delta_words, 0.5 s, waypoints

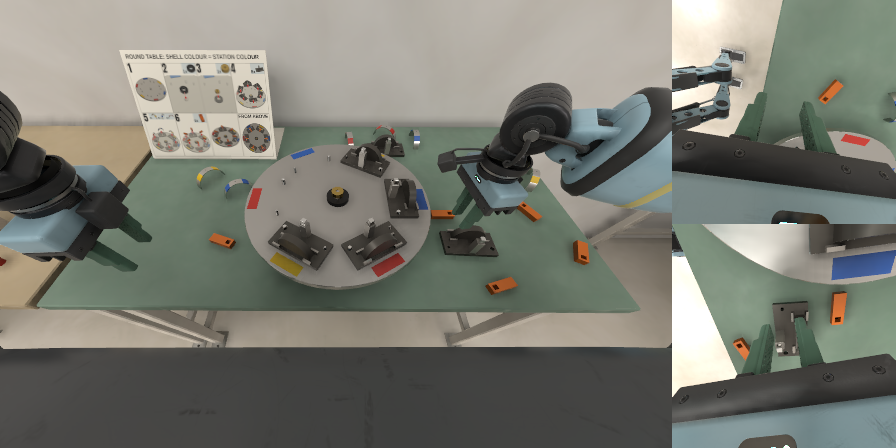R 263 368 285, 0 100 0, -11 0 99, 27. L -314 304 171, 0 100 1, -4 -1 100, 40. Base. Head 0 54. Camera 1312, 0 81 59, 100 0 0

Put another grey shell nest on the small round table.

R right 70 down 22 away 22 cw 9 L right 1 away 1 B500500500 E501500
